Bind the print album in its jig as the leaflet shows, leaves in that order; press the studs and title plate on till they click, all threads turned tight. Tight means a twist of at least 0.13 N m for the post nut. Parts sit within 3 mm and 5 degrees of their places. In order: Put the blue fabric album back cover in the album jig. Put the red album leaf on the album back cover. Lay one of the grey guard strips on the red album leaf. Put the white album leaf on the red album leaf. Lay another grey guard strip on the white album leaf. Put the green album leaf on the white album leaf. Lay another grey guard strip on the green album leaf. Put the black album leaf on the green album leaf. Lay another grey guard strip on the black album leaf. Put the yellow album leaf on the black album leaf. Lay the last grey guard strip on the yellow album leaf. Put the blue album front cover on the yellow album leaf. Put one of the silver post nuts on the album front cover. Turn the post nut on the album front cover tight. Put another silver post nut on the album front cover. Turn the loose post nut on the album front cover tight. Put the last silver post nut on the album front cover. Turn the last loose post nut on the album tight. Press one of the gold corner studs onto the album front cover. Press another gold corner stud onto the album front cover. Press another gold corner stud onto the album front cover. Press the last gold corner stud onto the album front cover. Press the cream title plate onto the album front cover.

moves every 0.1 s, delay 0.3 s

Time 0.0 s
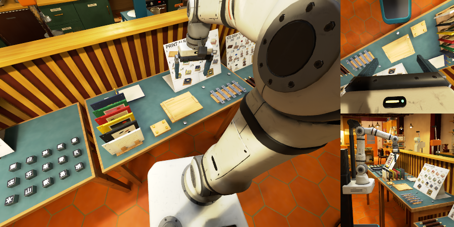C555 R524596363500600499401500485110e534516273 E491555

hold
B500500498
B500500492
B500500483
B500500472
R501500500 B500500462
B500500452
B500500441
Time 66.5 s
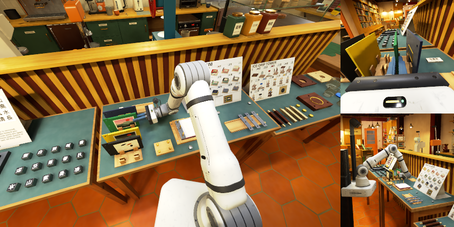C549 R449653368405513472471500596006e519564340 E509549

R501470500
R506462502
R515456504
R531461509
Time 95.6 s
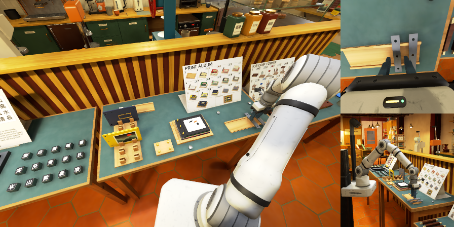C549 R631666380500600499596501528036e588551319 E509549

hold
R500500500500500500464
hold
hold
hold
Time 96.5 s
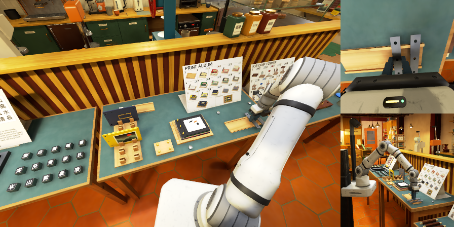C549 R631670380500600499596501528023e589553321 E509549

R499490499
R498480499500499500500
R491473498500494500500
R482473497500486500500
R467480494500475500500
R456488492499466500500
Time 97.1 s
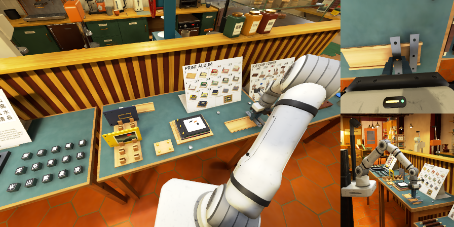C549 R631664380500600500595500530023e588551320 E509549

R451492492499462500500
R450493492500461501500
R450493491500461501500
R450493491500461501500
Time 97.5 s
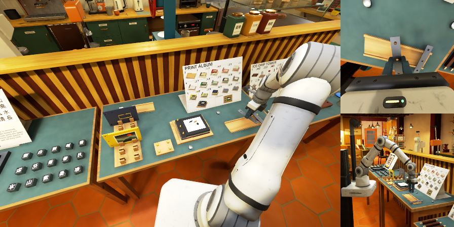C549 R615657377500600499575500566023e579542315 E509549

R450493491499461501500
R451493491499461500500
R450494491500461500500
R450494492500461501500
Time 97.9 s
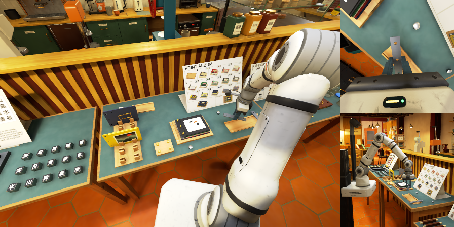C549 R593654373500600500525500597023e567534310 E509549

R450494492500461501500
R450493491500461501500
R450493491500461501500
R451493491499461501500
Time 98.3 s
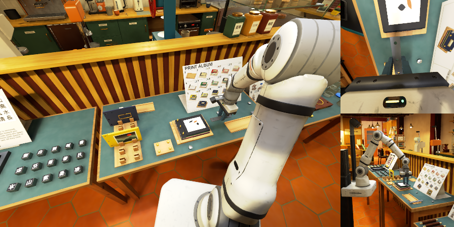C549 R572651370500600499466501594023e556529305 E509549

R451494492499461500500
R450494492500461500500
R451494491500462501500
R454494492500462501500
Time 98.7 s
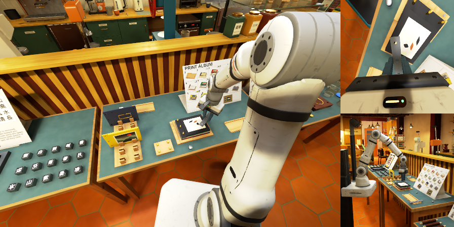C549 R550648366500600499419501558023e547526299 E509549

R459496493500461501500
R464500494500463501500
R470508495500475500500
R475516496500489500500
